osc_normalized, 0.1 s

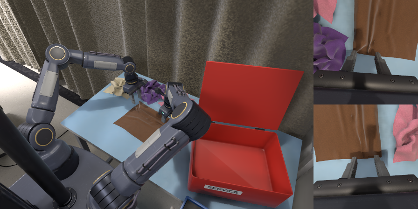R 529 -127 75, 6 17 -98, 99 -11 4, 40. L 555 87 75, 1 -14 -99, -99 10 -2, 43. Base. Camera -66 -451 868, 59 38 -72, 54 -84 0

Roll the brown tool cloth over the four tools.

[-0.010, -0.018, 0.012, 0.021, -0.013, 0.000, 0.27, 0.022, -0.057, 0.001, 0.027, 0.042, 0.000, -0.03, 0.000, 0.000, 0.000]
